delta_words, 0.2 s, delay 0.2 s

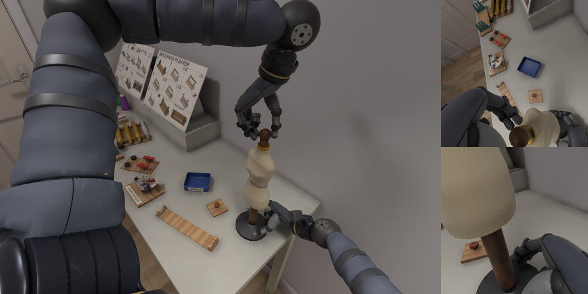R 109 613 417, -75 66 4, -3 -8 100, 65, tips 18 6 124, 24 86 125, 8 87 125, -10 41 62, -21 40 56. L 100 272 417, 29 94 -18, 79 -34 -50, 31, tips 15 -24 124, 23 -70 126, 6 -70 126, -10 -40 66, -22 -39 60. Base. Head 45 37. Camera 1438, 0 60 80, 100 0 0

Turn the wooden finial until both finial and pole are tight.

R left 1 down 7 tipaway 0 close 1t497502500i500501500m498498500r500500502l501499502 L down 1 away 2 ccw 19 close 12t501497501i500510500m500509500r500501500l500500500 B500500500
